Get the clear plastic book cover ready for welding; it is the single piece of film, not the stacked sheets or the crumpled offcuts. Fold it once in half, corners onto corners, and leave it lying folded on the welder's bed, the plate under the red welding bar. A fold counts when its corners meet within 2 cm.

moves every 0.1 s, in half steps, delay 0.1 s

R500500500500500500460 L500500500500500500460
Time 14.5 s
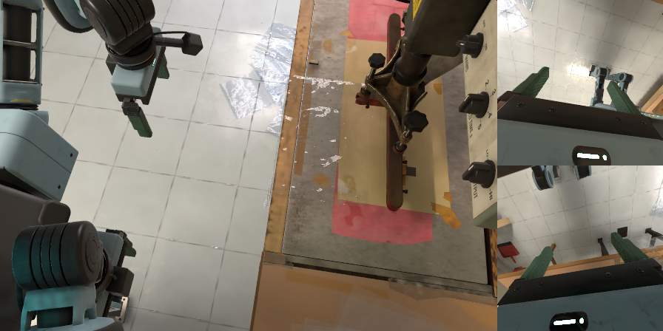C565 R444678275501600500516500599110e445644202 L453666353499600501484501401110e397631402

R504506506505496498460 L507504504496502501460
R509514516513492494460 L517510512487502502460
R517526529523486489467 L534520524475504504460
R527540543534476480500 L551530537463508504465
R538552555543470474500 L565542546452510505500
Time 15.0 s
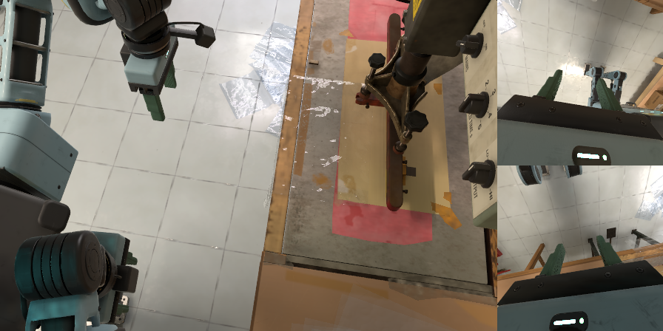C565 R447682280506599513508487599056e446648200 L458669357498599487482487402057e400637406

R542556561544466471500 L569552551446510503500
R544558562541464468500 L570558556444506502500
R545558560538462464500 L568560555446504498500
R548556557532464462500 L564562554445500494500
R549558553525466458500 L562564553444494489500
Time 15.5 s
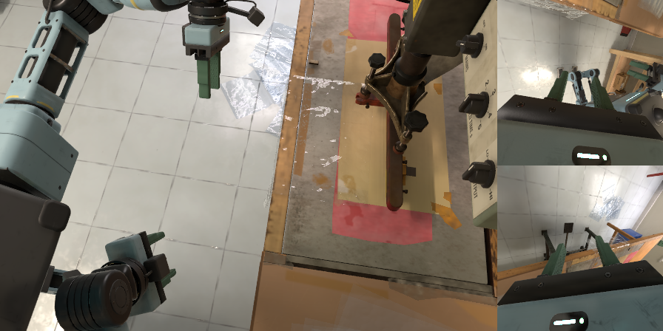C565 R459699298522580555464454581056e451673193 L478686373496577436476437426044e409674415

R550558551519468456500 L561568555445488487500e518620491
R549558549516470455500 L561570555446482484500e511602487
R551558547512474453500 L561572555447476482500e507600479
R551560547511478451500 L560572554448472480500
R552560545510482453500 L558576554446466477500
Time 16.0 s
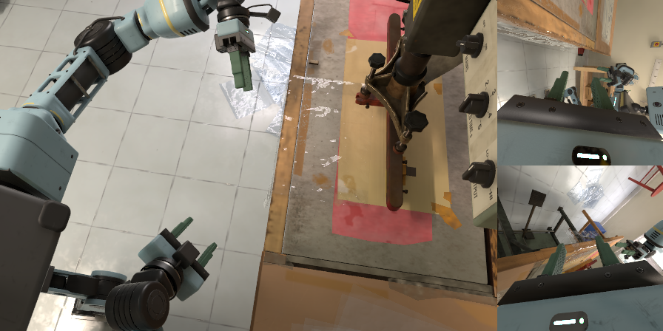C565 R472714311534559573427468561056e450690195 L493705388520535409474412460044e413703410

R553558542511484455500 L554576552447462475500
R553558542515486457500 L549580553445458475500
R554558540516488459500 L546584552445454475500
R553558537519490464500 L539588545445452475500
R551558537522492467500e461602539 L532588543443450474500
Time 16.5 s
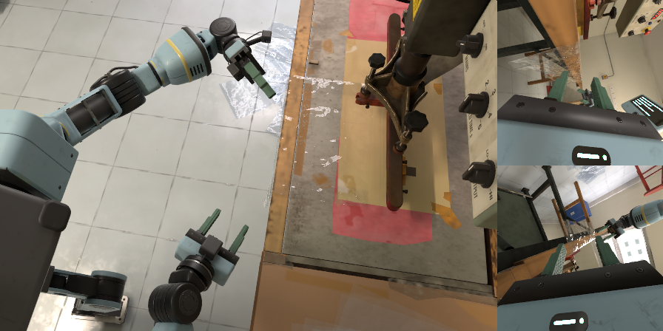C565 R485729323542533585412491547056e446709201 L505728401557481420460408493044e416728396

R547556531522492472500e453602543 L522584533447452475500
R542550525520494477500e459580545 L514576522453458477500
R533538516517496482500e472550539 L506558513463468483500
R523526508510498489500 L501540504476480490500
R513512505506500494500 L497520501487488494500
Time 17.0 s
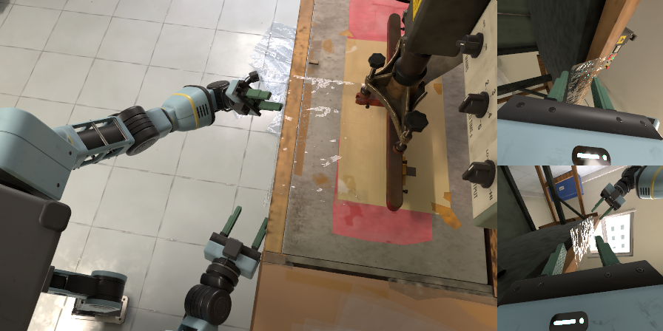C565 R494741329541511591409500541056e438726211 L508747406571445456443418510044e423739382

hold
L500500500498500499500
R501500498
hold
hold
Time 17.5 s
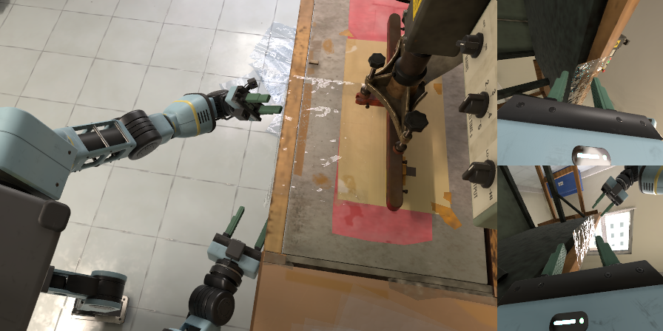C565 R495742329541510591409501541056e437727212 L508748406571443459442419511044e423739381

hold
R509498510 L511494498
R518496521500502500500 L521488495
R523496527500504500500 L523480493
R522498529500504500488 L517474493502500501500
R519500525 L510472495e493514489
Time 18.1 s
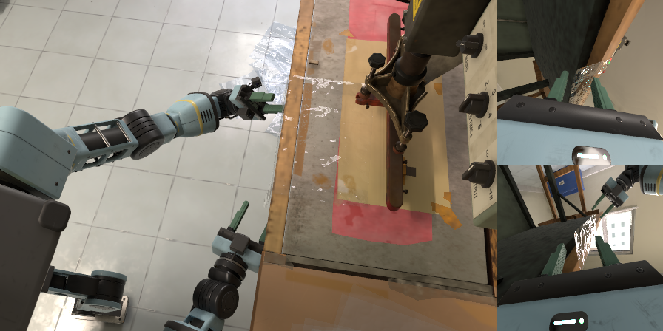C565 R498741333542509590409501542056e438725217 L511745405571443459442419511044e425739380

R514502522498504499478 L503476497e493514489
R509502516 L500482500e494510494
R505500510 L497490501e496508499
R503500503 L500496500e499504502
L501500498500502500500e501500503
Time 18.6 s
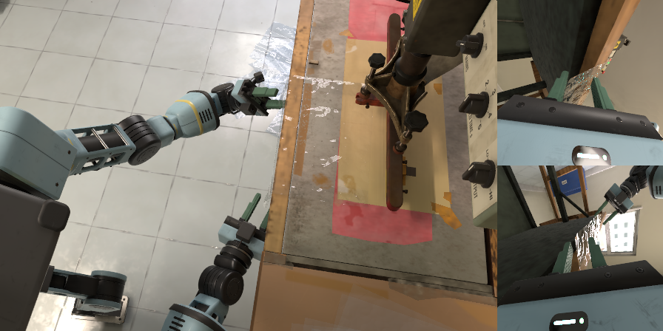C565 R502741338544510589410501544030e438723225 L512739405571444458442419511044e423742378

hold
R500500500500500500470 L500500500500500500460
L500498500500500500460
L500500500500500500463
hold
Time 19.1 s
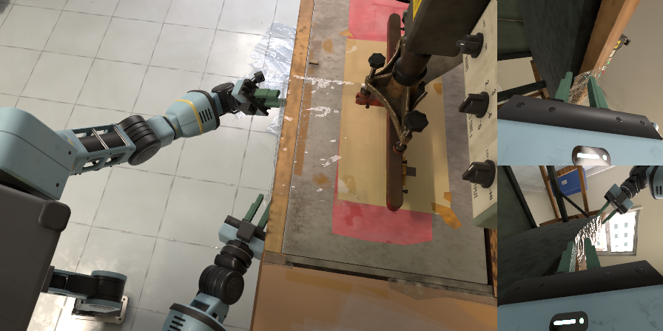C565 R502741338544510589410501544010e438723225 L512739404571444457442419511023e423742378

hold
hold
hold
hold
R489496502512500519500 L487496502504500514500
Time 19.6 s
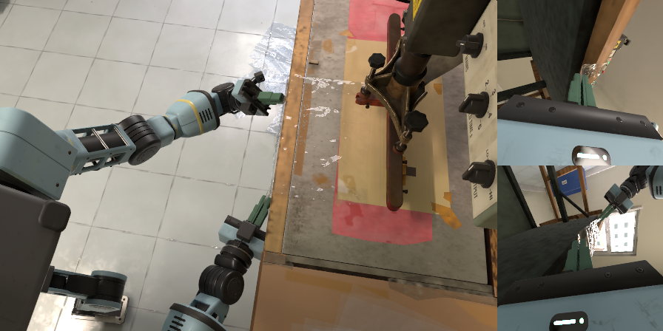C565 R502741338544510589410501544002e438723225 L513739404571444457442419511002e423741378

R478490503525498538500 L475492504505500527500
R471482505532496553500 L469486504508502532500
R473476505535494563500 L471480505508504532500
R473466505540492575500 L471468505509504530500
R473452505546490588500 L472458503509504529500
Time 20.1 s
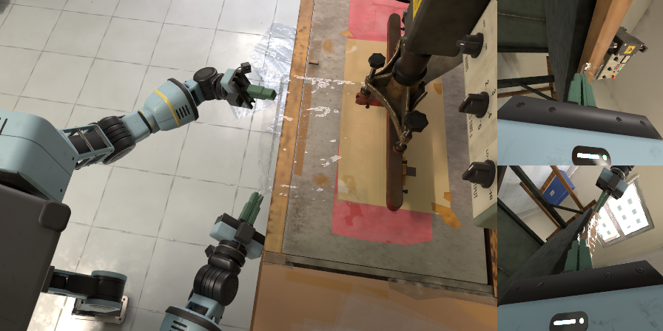C565 R496737339538506592420452536002e439723222 L506736406582466454465407507002e405746381

R473444504545490596500 L472450503507504528500
R474440502540488598500 L472446501505502527500
R470444494534488592500 L470448494506502525500
R467450484527490581500 L467454484504502525500e436452546
R463462472522492571500 L462462470505500523500
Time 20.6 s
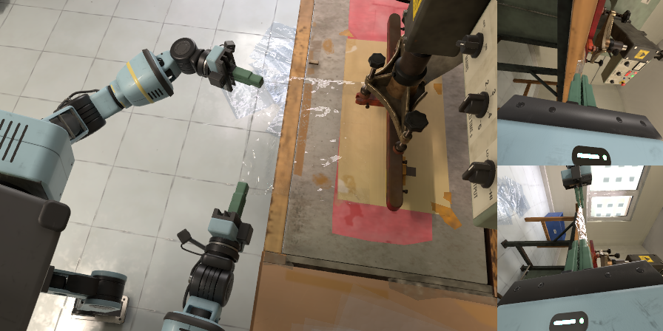C565 R487721338526501597495400502002e447709214 L498721404587493451492400501002e383736395

R456470462518492563500 L456468457505500523500
R454478457515492554500 L454476455504502520500
R455482459514494545500e469558454 L459482458504502520500
R464484469512496540500e462570470 L467486467502500518500
R476486477513498536500e467554484 L476488477503500516500
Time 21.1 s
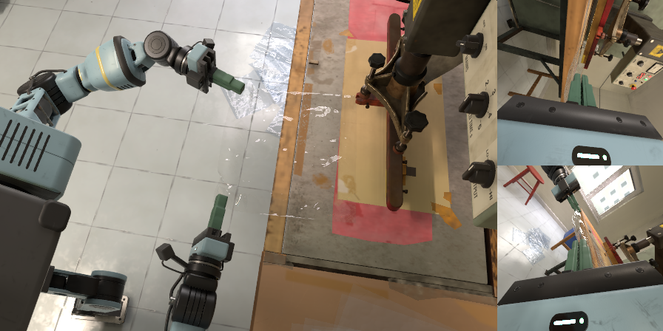C565 R477716329520500598540409492002e444716203 L488715394586510451510401498002e369726400

R487490487509498524500e481526493 L489494490502502511500
Re492510497 L497498497
R499500502501500503500
hold
hold
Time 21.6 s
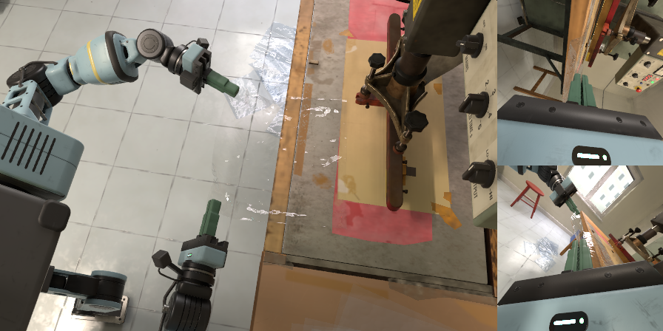C565 R475714326520498598554416488002e439724201 L485714392585516450517401497002e365720402

hold
hold
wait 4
R510474497505500523500 L513474498501498504500
R516448495511500548500 L526448498502498511500
R523440495514500558500 L533440497504500512500
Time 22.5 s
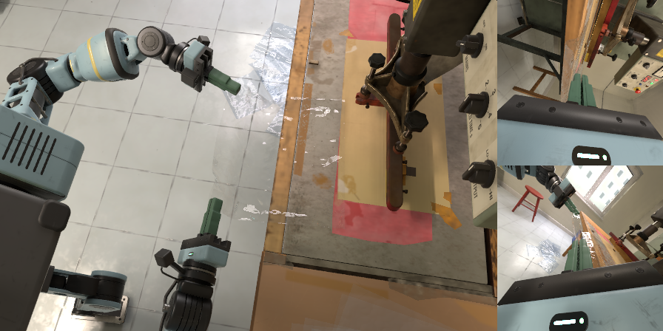C565 R477708326520498598567427485002e438725202 L488708392585520451520402496002e368715406

R527444496516500558500e507494517 L535444495502500511500
R528444497515500556500e511486517 L541444497501500509500
R531444496513500553500 L544442496501500509500
R535450497510500550500 L546448497501500509500
R541458497509500548500 L547458497501500509500
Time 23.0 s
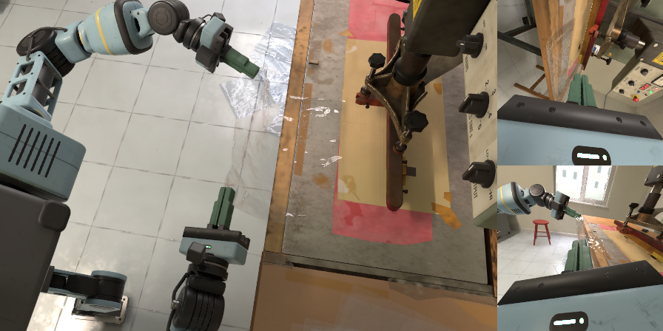C565 R485694325521498598594471479002e441721208 L499694391583528451530405495002e380700414

R552468497506502544500 L547468497501498509500
R561476494505504542500 L548476495504498508500
R567482489502506537500 L548484495504500508500
R572492489501508534500 L548492495502500507500
R575504490500510530500 L550502496502498507500
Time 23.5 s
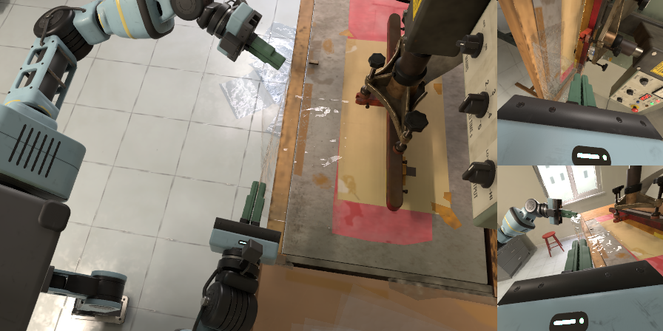C565 R501688324524503597597509475002e445713213 L512688390580535452537407493002e394690417

R575514490500510523500 L551512494502498507500
R573522489500510519500 L549522494502498507500
R570526488499512516500 L544526494500498506500
R558524490499512516500 L538524494500500506500
R545520492499512515500 L532520494502500507500
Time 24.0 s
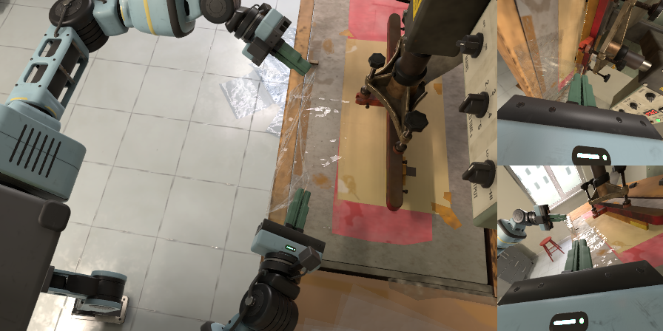C565 R519693321532509594591525467002e446709219 L524693389578540453542410493002e404683416

R525512494499508510500 L518512498
R509506499499504504500 L506506500
R500500500
hold
hold
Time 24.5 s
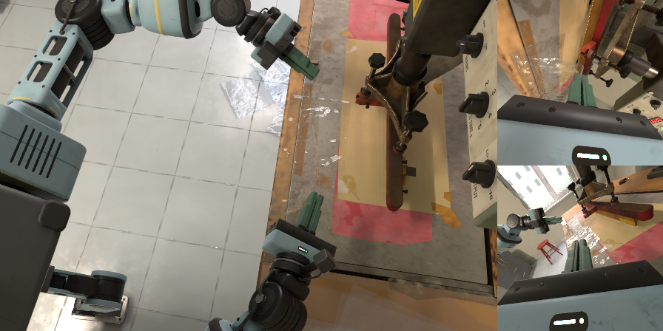C565 R523695321535511593588530463002e447706222 L527695388577543453544411492002e408679415

hold
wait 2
R506508500498504506500 L506506500501500504500
R511516499494510511500 L515516499501500509500
R518526498492514516500 L524528498501498511500
R520536496493518519500 L528538497502498511500
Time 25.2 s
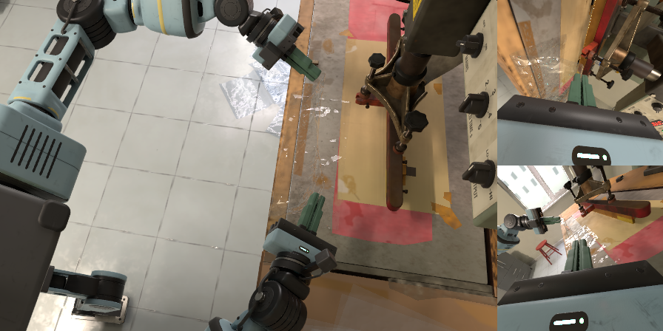C565 R524696321538515591586532459002e447705221 L529696388576545453547412492002e410678415

R520544496493520521500 L528544497504498512500
R520546496493520521500 L528546497504498512500
R520544498493518521500 L524546498502498511500
R517542500493516519500 L522544499502500511500
R513534498495514515500 L517536500501500509500
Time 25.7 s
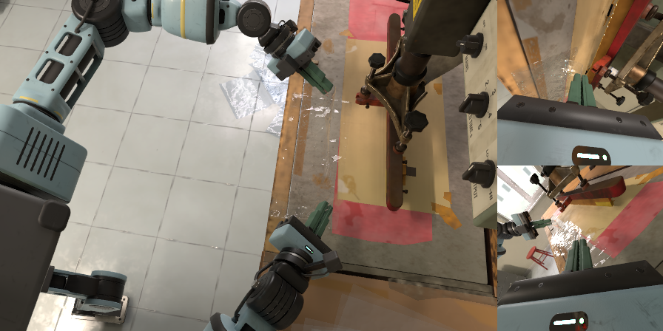C565 R530708321549530582569545443002e448702223 L536709387571555455557419491002e422672411

R512528496496510511500 L513528498
R510520497497506508500 L509520499501498503500
R506512500499504504500 L506512500501498503500
R503506499 L503508499501500503500
R503504499
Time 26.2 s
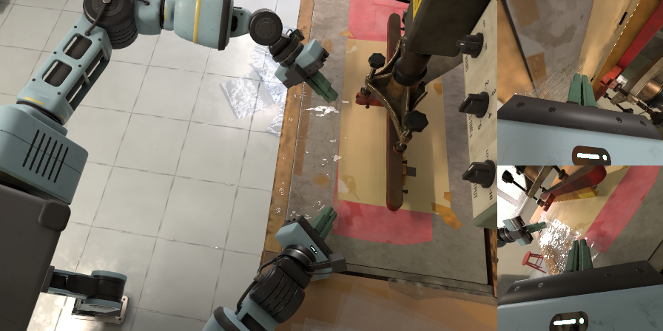C565 R533714320552536578561548437002e448701226 L539715387569558456561421491002e425672409

L500502500
hold
hold
hold
R494500498499502502500 L494500500
